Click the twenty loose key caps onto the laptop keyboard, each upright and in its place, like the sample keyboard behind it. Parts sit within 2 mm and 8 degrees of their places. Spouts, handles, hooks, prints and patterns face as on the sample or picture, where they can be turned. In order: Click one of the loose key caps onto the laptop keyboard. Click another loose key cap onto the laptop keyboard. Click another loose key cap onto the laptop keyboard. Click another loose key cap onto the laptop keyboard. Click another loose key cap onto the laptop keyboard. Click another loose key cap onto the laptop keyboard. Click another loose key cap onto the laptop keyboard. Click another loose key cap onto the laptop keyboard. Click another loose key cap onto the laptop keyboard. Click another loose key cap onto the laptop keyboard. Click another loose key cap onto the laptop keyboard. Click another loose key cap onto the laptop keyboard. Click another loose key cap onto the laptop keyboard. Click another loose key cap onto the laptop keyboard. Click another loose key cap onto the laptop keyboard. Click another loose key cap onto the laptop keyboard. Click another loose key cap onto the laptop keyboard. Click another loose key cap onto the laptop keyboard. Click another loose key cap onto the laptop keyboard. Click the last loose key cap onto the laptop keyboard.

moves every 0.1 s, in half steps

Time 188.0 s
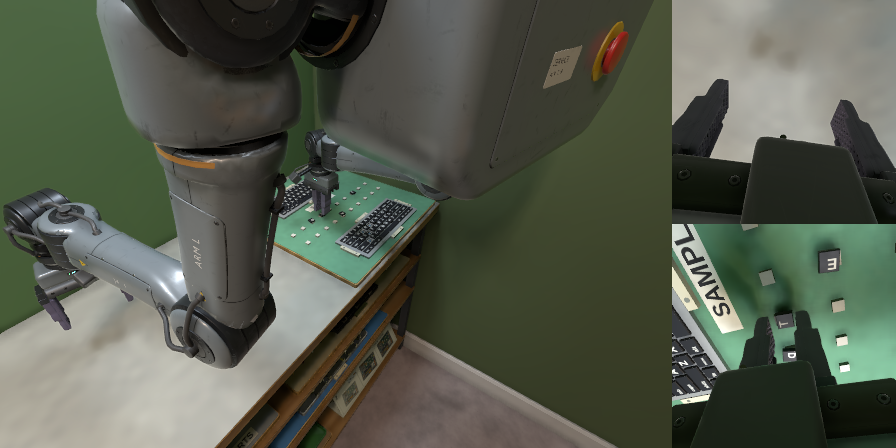C535 R490643468500600500575500434022e555578407 L387628360500600500576500565094e467580318

R502520499
R500514500
hold
hold
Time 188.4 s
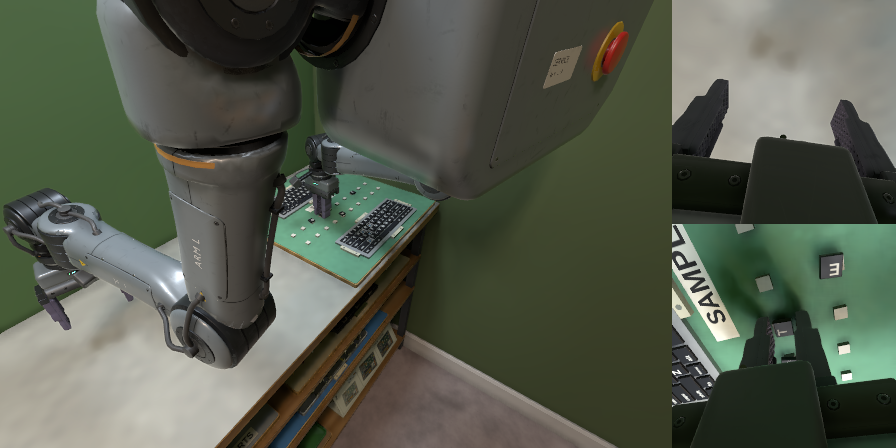C535 R490645468500600500575500434022e555578407 L387628360500600500576500565094e467580318

R498500501500500500486
hold
hold
hold
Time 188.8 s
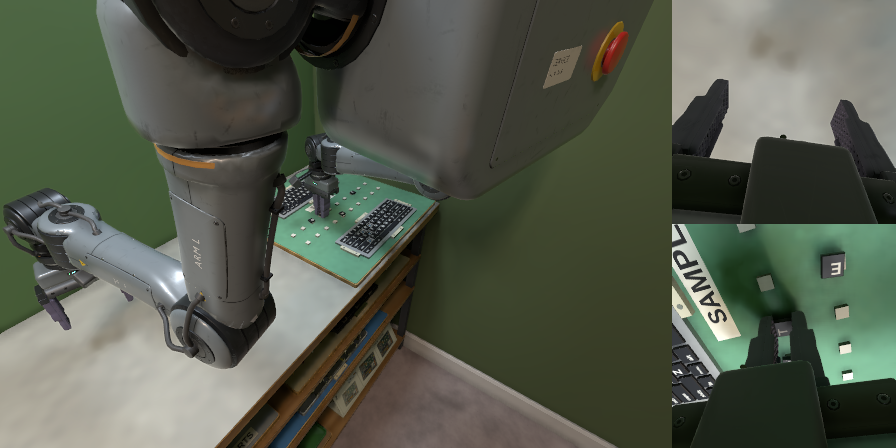C535 R490645468500600500575500434015e554577407 L387628360500600500576500565094e467580318

hold
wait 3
R502486499
R506476499
R525478492500498500500
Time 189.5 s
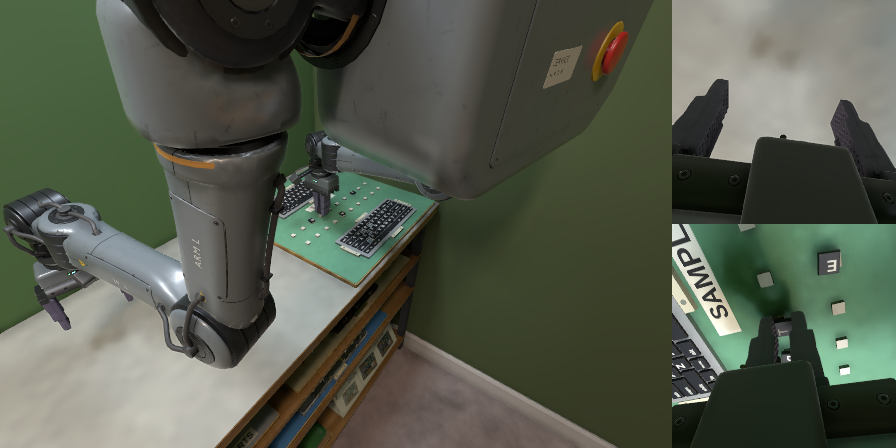C535 R491643468500600500575500434015e556578407 L387628360500600500576500565094e467580318

R546484484500496500500
R567490474500496500500
R582492468500496500500
R591496467499496498500
